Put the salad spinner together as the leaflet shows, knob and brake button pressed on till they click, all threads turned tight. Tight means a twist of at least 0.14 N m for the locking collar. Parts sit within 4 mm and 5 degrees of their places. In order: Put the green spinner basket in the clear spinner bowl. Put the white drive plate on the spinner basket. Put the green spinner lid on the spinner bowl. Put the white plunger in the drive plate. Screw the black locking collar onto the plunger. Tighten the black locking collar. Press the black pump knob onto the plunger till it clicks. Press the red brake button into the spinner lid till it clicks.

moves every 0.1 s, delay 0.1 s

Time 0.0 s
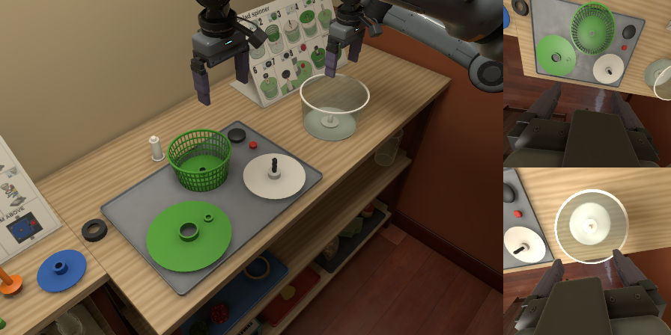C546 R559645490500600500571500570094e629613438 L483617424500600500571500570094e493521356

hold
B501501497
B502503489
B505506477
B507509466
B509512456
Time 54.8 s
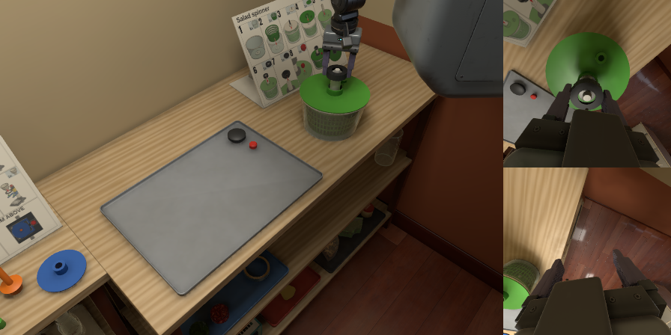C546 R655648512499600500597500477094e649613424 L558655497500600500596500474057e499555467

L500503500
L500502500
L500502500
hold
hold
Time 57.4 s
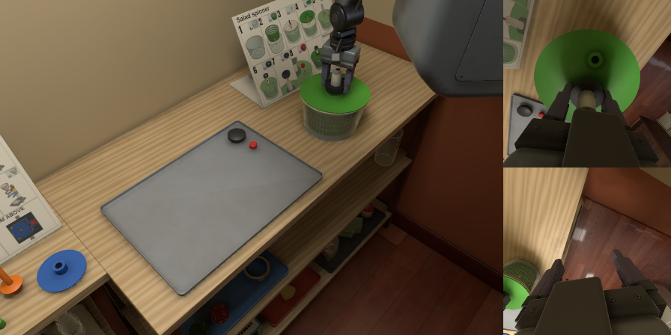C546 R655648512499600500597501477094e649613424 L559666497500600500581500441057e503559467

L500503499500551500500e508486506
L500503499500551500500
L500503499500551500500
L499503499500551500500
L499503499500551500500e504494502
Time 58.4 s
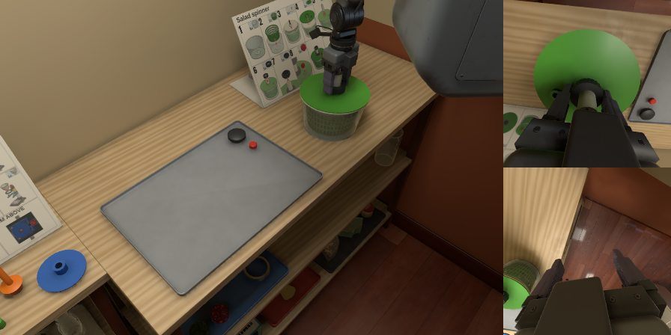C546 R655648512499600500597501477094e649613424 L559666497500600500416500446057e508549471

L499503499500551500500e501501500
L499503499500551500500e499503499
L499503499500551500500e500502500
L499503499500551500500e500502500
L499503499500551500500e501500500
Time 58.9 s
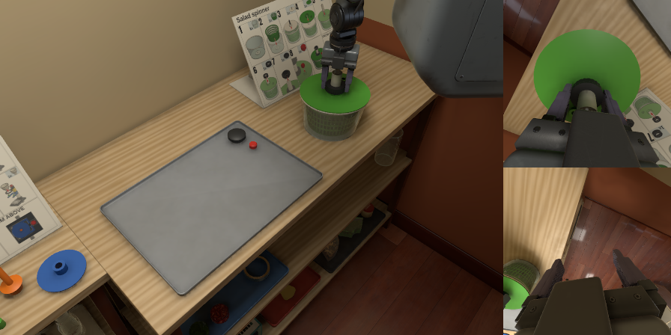C546 R655648512499600500597500477094e649613424 L558666497500600500408500539057e508550471

L499503499500551500500e501500500
L499503499500551500500e498503499
L499503499500551500500e500502500
L499503499500551500500e500501500
L499503499500551500500e498503499
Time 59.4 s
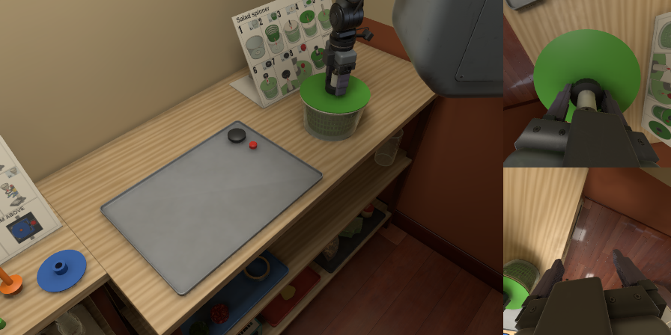C546 R655648512499600500597500477094e649613424 L558666497500600500480500598057e508549471

L499503499500549500500
L499502499500538500500
L499500499500524500500
L499500499500512500500
hold
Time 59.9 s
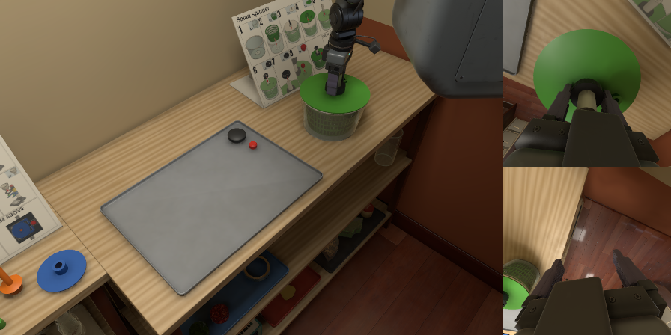C546 R655648512499600500597501477094e649613424 L558667497500600500546500589057e509547471

hold
L500500500500500500510
L500500500500500500509
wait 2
L500500500500496500500
L501500500500478500503
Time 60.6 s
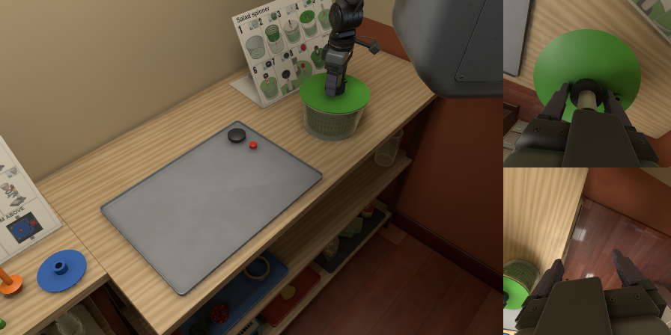C546 R655648512499600500597501477094e649613424 L558667497500600500548500588066e509547471

L501500500500460500500
L500500500500452500500
L500500500500450500500
L500500500500450500500
L500500500500450500500
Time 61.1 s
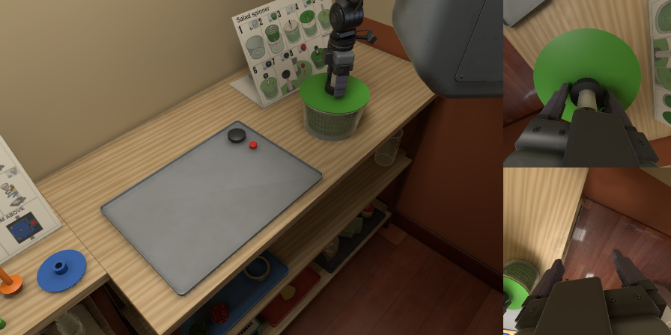C546 R655648512499600500597501477094e649613424 L558666497500600500479500598069e506553469

L500500500500450500500
L500501500500450500500
L500501500500450500500
L500500500500450500500
L500500500500450500500
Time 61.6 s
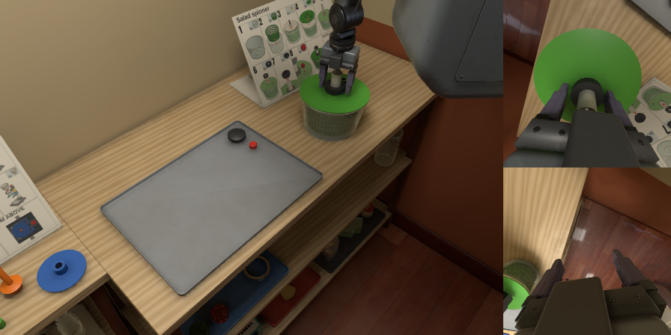C546 R655648512499600500597501477094e649613424 L558667497500600500408500538069e502561466

L500500500500450500500
L500500500500450500500
L500500500500450500500
L500500500500450500500
L500500500500450500500e500508496
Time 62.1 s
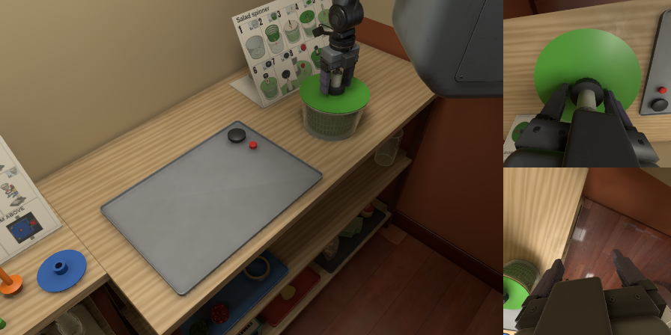C546 R655648512499600500597501477094e649613424 L558666497500600500416500446069e500569463

L500500500500450500500
L500500500500450500500e501503499
L500501500500450500500
L501500501500450500500e502499501
L500500499499450500500
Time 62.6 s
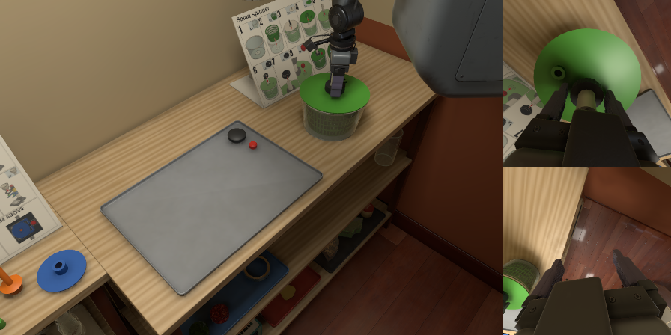C546 R655648512499600500597501477094e649613424 L558666497500600501497501400069e500572461

L500499500500450500500e501498502
L500501500500450500500
L500500501500450500500e500498501
L500500499500450500500e500498501
L500499500500453500500e501497502
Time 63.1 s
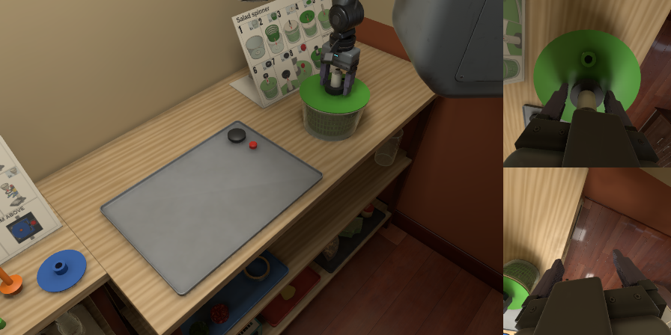C546 R655648512499600500597500477094e649613424 L558667497500600500580500440069e500572461

L500500500500471500500
L500500501500490500500
hold
L500500500500501500479
hold
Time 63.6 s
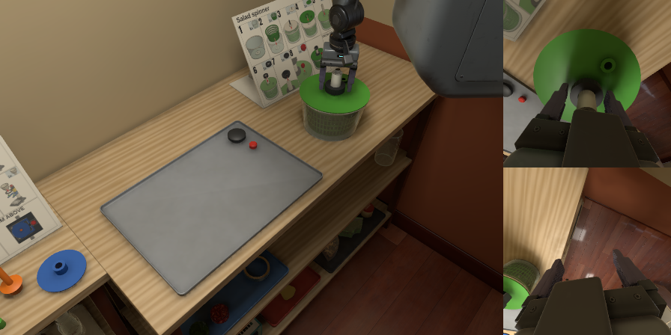C546 R655648512499600500597501477094e649613424 L558667497500600500598500482069e500571462

hold
hold
hold
hold
L500500500500501500500
L500501500500507500500
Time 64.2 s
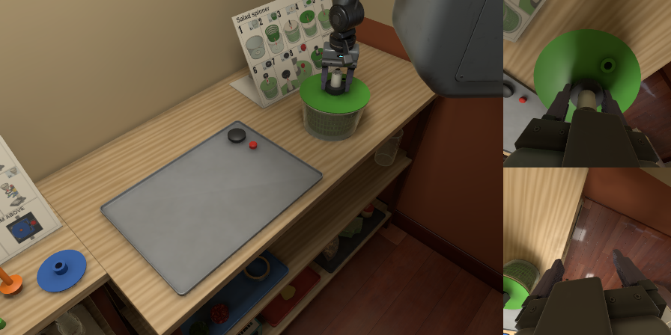C546 R655648512499600500597501477094e649613424 L558667497500600500598500481058e500571462

L500503500500517500500e501494503
L500503500500533500500
L500503500500547500500
L500503499500552500500
L500503499500553500500e503487506
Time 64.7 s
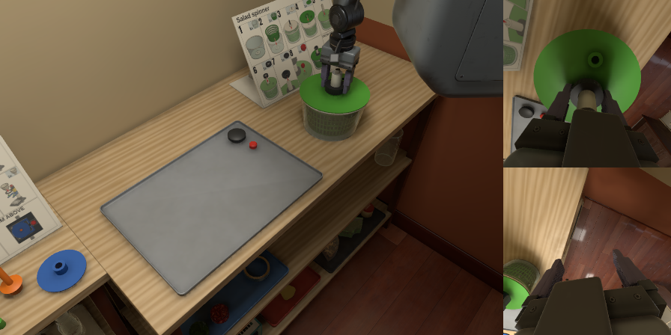C546 R655648512499600500597501477094e649613424 L558667497500600500578500438058e501568463

L500503499500554500500
L500503499500555500500
L500503499500554500500
L500503499500554500500e505486506
L499503499500554500500
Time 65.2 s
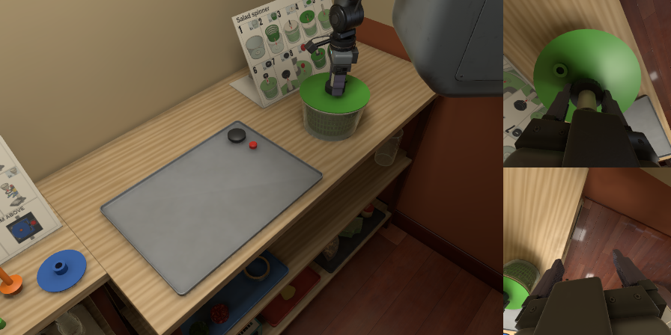C546 R655648512499600500597501477094e649613424 L558667497500600500488500401058e502561466

L499503499500554500500
L500503500500554500500
L500503500500554500500e510485506
L500503499500554500500
L499503499500554500500e506492503
